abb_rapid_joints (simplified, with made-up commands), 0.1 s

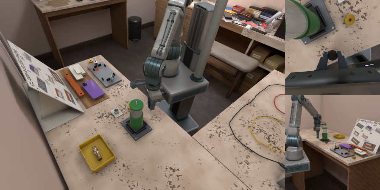R joints -64 16 -20 116 7 49 -132, 355 309 914, 0 0 -100, -15 -99 0, 26. Torso joints 434. Camera 645 785 1532, -32 -63 -70, -90 43 3
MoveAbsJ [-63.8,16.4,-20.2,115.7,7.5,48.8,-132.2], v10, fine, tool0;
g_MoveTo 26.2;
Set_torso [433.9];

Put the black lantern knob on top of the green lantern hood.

MoveAbsJ [-65.5,13.5,-22.8,109.3,6.1,58.1,-132.9], v300, fine, tool0;
g_MoveTo 0.5;
Set_torso [434.8];
